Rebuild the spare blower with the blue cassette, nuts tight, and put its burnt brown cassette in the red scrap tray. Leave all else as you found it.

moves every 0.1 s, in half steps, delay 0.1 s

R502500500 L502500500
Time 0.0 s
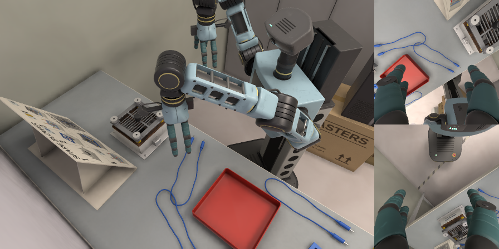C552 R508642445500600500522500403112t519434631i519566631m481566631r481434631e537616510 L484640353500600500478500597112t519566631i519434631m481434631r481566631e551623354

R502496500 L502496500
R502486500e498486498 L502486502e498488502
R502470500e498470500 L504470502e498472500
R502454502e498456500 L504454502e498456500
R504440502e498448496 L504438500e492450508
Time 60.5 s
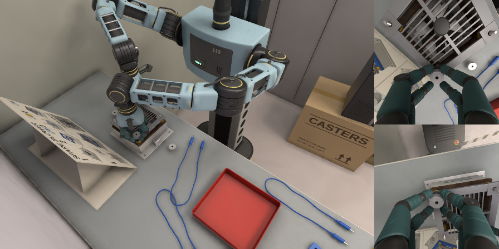C552 R441673418500600500567500426011t519486631i519514631m481514631r481486631e414608489 L445674375500600500598500518011t519513631i519486631m481487631r481514631e522623371

R504498500500486500500t500505500i500495500m500495500r500505500 L504498500500486500500t500495500i500505500m500505500r500494500
R504498500500480500500t500505500i500495500m500495500r500505500 L504498500500480500500t500495500i500505500m500505500r500495500
R504498500500466500500t500505500i500495500m500495500r500505500e500500498 L504498500500466500500t500498499i500503499m500503499r500497499e500492504
R502498500500430500500t500503499i500495498m500495498r500505498 L502498500500430500500t500494497i500509496m500508496r500492496
R502500500500392500500t500507497i500489495m500490495r500511495 L502498500500392500500t500495498i500508497m500508497r500493497
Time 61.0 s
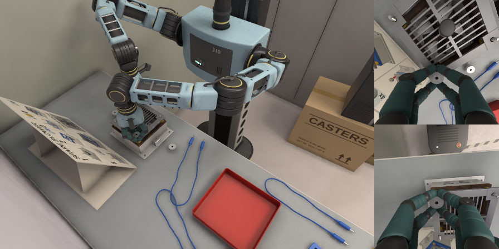C552 R441673418500600500576500435000t519493632i519507632m481507631r481493632e414609489 L446674375500600500595500530000t519507632i519492632m481493632r481507632e522623372

R502500502500364500500m500490495 L502498500500364502500t500494498i500508497m500509497r500492497
R502498502500352502500t500507496i500488494m500489495r500512494e492520496 L504498500500352502500t500493497i500509496m500510496r500491496
R502498500500348502500t500508496i500486493m500488494r500513493 L504498500500346502500i500510495m500511495r500489495
R504498500500346502500r500514493 L504498500500346500500t500491496i500511494m500512494r500488494
R502498500500346500500e492518496 L502498500500346500500i500512494m500513494r500487494e498484508
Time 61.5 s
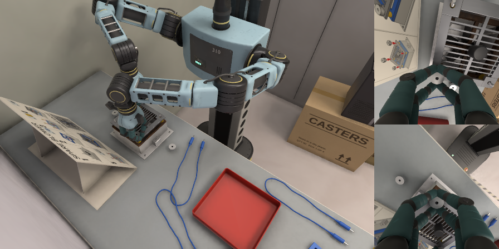C552 R441673418500600500599500517000t519495631i519507631m481505631r481494631e412612489 L446674375500600500537500593000t519507631i519495631m481494631r481506631e522621372

R502498502500346500500m500488494 L502498500500346500500t500491496i500512494m500513493r500486493
R502498502498344500500 L502498500500344500500
R502498502498344500500 L502498502500344500500
R502498500498344500500e494516500 L502498502500344500500
R502498500500346500500 L502498500498346502500
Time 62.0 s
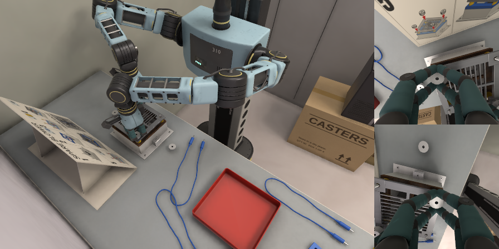C552 R441673418500600500531500595000t519495631i519506631m481505631r481494631e410616489 L446674375500600500435500576000t519506631i519495630m481494631r481506631e522618373

R502498500500346502500 L502498500498346502500
R502498500500346502500 L502498500500346500500r500487494e496482514
R502498500498346500500 L502498500500346500500
R502498502498346500500e496514500 L502498500500344500500
R502498502500344500500 L502498500500344500500
